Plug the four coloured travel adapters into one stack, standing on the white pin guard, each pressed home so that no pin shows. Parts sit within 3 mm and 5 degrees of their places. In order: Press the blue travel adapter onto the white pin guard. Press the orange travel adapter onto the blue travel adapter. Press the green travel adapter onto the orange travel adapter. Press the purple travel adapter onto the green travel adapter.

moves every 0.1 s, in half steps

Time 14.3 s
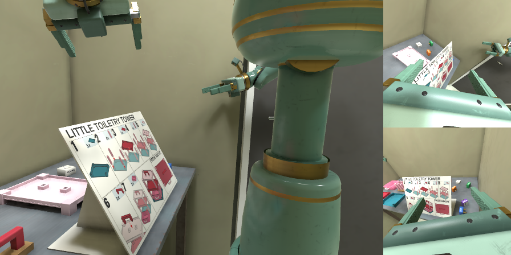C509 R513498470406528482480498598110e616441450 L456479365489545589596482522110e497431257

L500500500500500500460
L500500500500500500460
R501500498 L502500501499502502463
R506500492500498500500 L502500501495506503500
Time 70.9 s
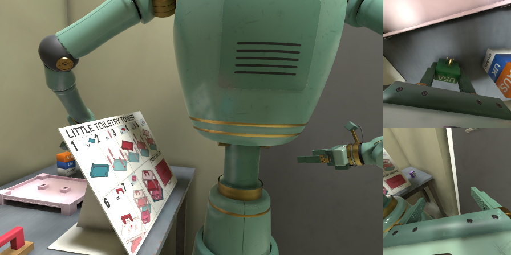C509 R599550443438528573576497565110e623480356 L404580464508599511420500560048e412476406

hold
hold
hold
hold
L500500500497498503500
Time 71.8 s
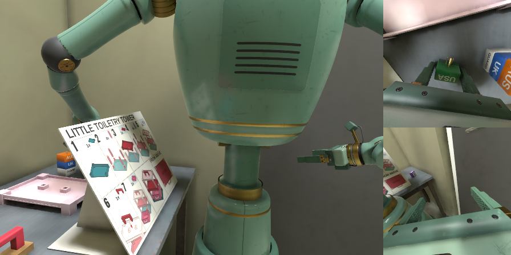C509 R599550443438528573576497565110e623480356 L404580463502600501421500561060e412477409

L500502500472500521500
L500502500471500523500
L498500499471500523500
L500500498470500521500
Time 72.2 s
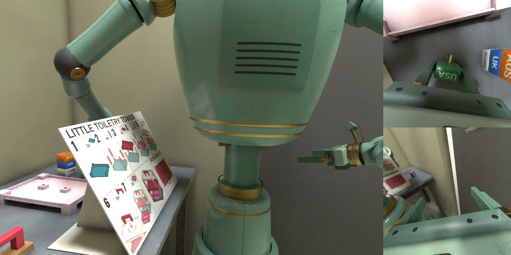C509 R599550443438528573576497565110e623480356 L404580463485597480420500561060e415482417

L500500500470500521500
L500500500471502523500
L500498500471502523500
L502498500472500521500
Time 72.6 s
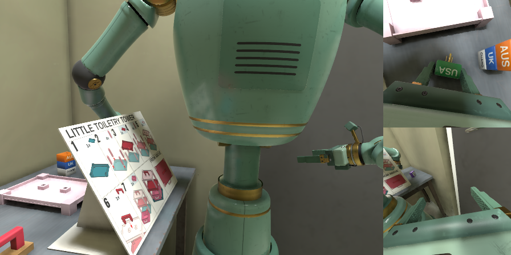C509 R599550443438529573576497565110e623480356 L403580463469586460421500561060e423488428

L502498501475500518500
L502498500482500512500
L500498500491500506500
L500498500497500503500
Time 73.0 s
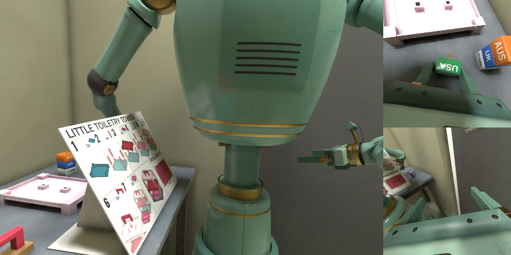C509 R599550443438529573576498565110e623480356 L404580463461577449421500561060e429492435

hold
L502500500
L502500500500500500460
L502500500500500500460
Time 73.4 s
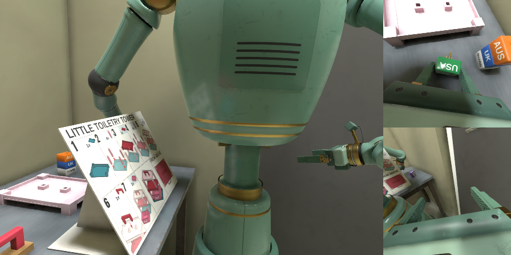C509 R599550443438528573576498565110e623480356 L404580463461576449421500561048e429492435

L500500500500500500460
L500500500500500500490
L500500500500500500490
L500500500500500500490
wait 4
L500498500
L500494500
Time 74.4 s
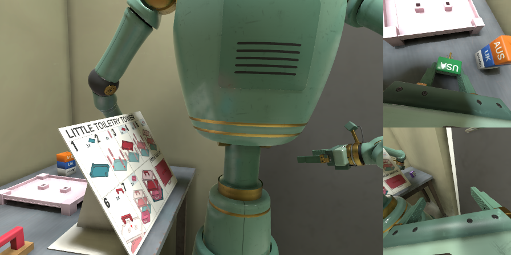C509 R599550443438528573576498565110e623480356 L404579463461577449421500561048e429492435

L500482498502498500500
L500472498504496501500
L498462500507492504500
L500454502510488508500
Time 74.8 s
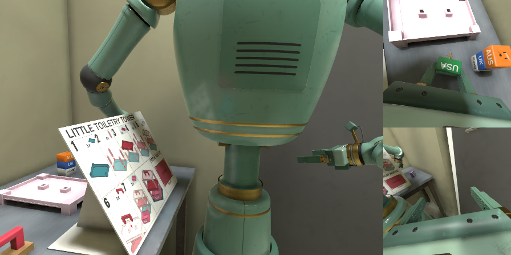C509 R599550443438528573576497565110e623480356 L404573463461578451418495557048e425490431

L502450501514482509500
L500450502519476512500
L500452502522474513500
L501456504522472515500
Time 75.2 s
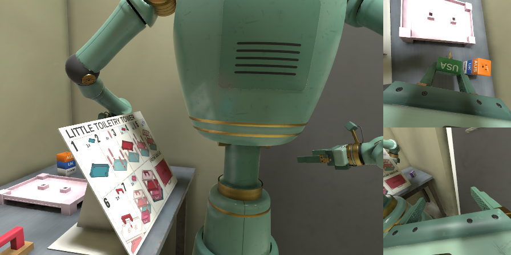C509 R599550443438528573576497565110e623480356 L404562464462582457411480541048e418484425

L501460504520472516500
L501462506522474515500
L501466506522474515500
L499466504523474517500
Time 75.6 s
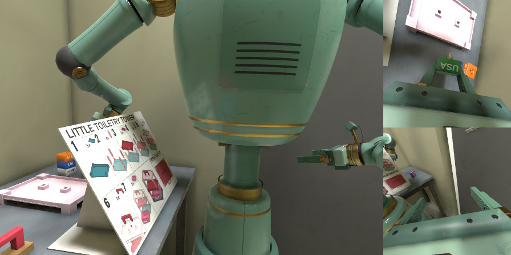C509 R599550443438528573576497565110e623480356 L404554465460584464408463517048e414479421

L499472504521474518500
L499476506521476518500e497494486
L499480506523476517500
L497480507525476519500
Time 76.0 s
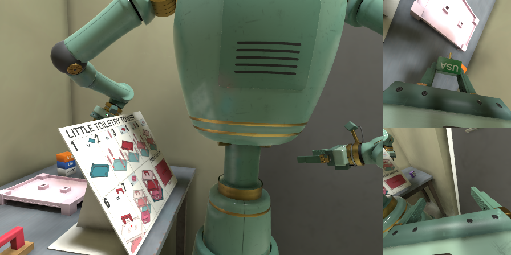C509 R599550443438528573576498565110e623480356 L404549467455584470413451492048e412477418

L495484505523478519500
L493486506523480519500
L493490506525480519500
L493492506527480518500
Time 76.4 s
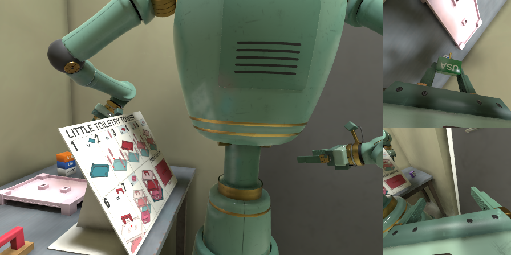C509 R599550443438528573576498565110e623480356 L403546468447582478424443469048e411477415

L491494506529482518500
L489494507529484518500
L487496505528484516500
L487498505530484515500
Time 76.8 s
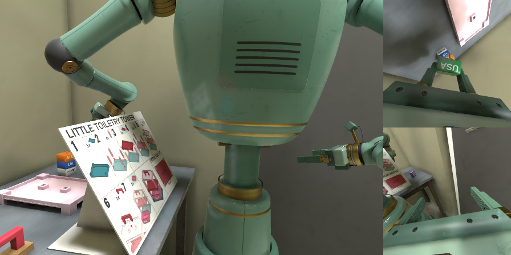C509 R599550443438528573576498565110e623480356 L400545469439578489437443447048e412477412

L484498504532486515500
L482498502534488513500
L479498505535488510500
L475500506535488510500
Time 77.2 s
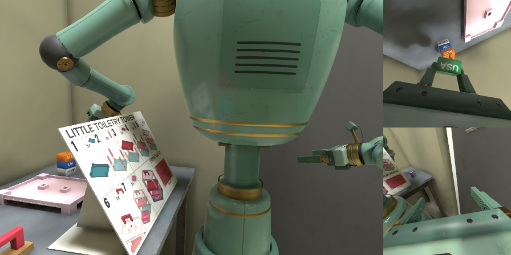C509 R599550443438528573576497565110e623480356 L396545470433574502448455428048e412476407

L472504503535490508500
L466504502536490506500
L459506501536490504500
L451508501535492502500
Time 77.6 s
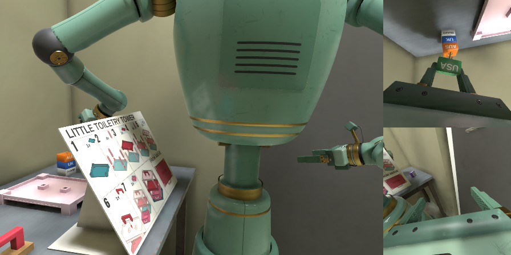C509 R599550443438528573576497565110e623480356 L388547471429569516456475414048e411473402

L447512500535492500500e488474484
L444512499534492498500
L451510499526496496500
L461510499519496495500
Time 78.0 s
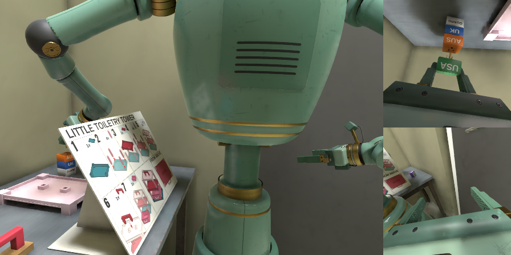C509 R599550443438528573576497565110e623480356 L376549471430565528459496409048e409469399

L475506498514498499500
L487502499506498501500
L494500499
L498500500500500500500
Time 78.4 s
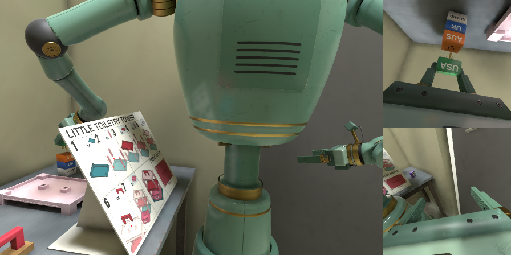C509 R599550443438528573576497565110e623480356 L374550471430564530461500408048e409469398

hold
hold
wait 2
L502502500
L502506500
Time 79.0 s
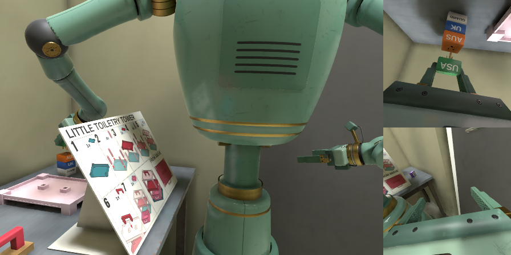C509 R599550443438528573576497565110e623480356 L374550471430564530460500408048e409469398

L504508499
L504508499
L502508500
L502508500
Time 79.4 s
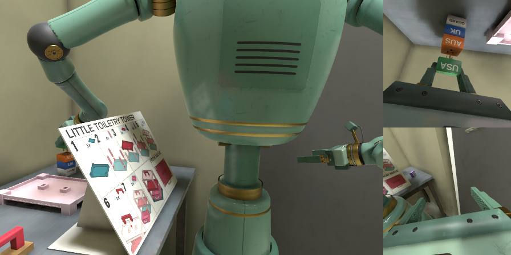C509 R599550443438528573576497565110e623480356 L375552471430564530460500408048e410471398

L500510500
L500510498
L500510500
L500508500
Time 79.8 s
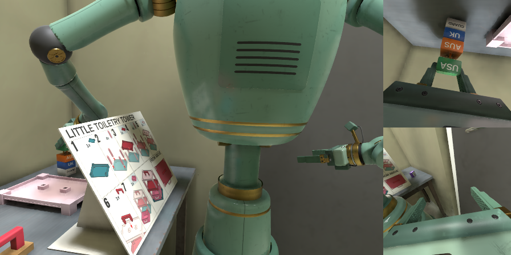C509 R599550443438528573576497565110e623480356 L374555471430564530461500408048e411473399

L502508500
L502510500
L500512500
L500512500
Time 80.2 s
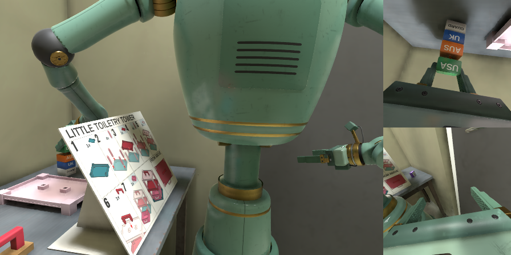C509 R599550442438528573576498565110e623480356 L375556471429564530461500408048e412474399

L500514500
L500512500e499504506
L501514498e499504506
L500516498
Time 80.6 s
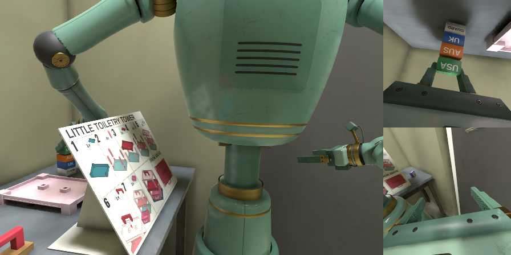C509 R600550442438528573576498565110e623480356 L375558471429563531461500408048e413475400

L500518498
L500520500
L500518500
L500518498
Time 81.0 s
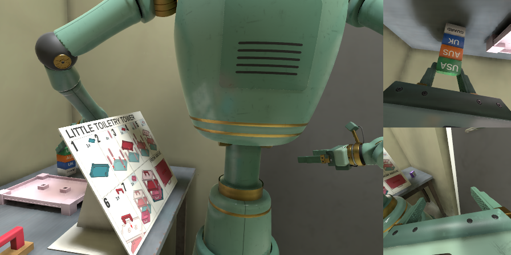C509 R600550442438528573576498565110e623480356 L375559471429563530461500408048e413476400

L500520498
hold
L498502500500500498500
hold
hold
